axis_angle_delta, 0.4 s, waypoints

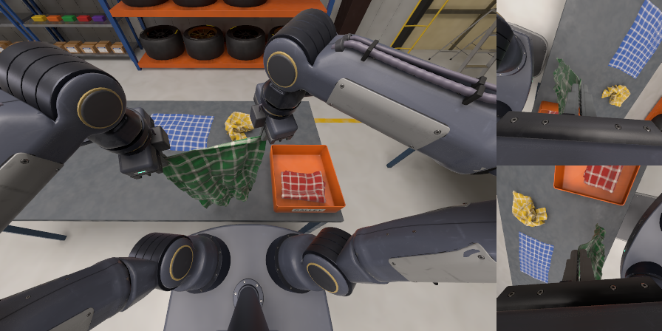R 330 -42 1266, 28 9 -96, -91 -29 -29, 2. L 251 199 1265, 27 9 -96, 91 30 29, 2. Base. Head 0 58. Camera 40 1 1581, 53 0 -85, 0 -100 0

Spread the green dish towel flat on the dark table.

right position: -6.5 -1.5 -1.0; rotation: -0.11 0.35 -0.93 13.8; gripper: 0.0
left position: -0.4 0.2 -0.8; rotation: -0.05 0.36 -0.93 12.7; gripper: 0.0
base: 0.0 -0.1 0.0
head: -0.5 -0.1
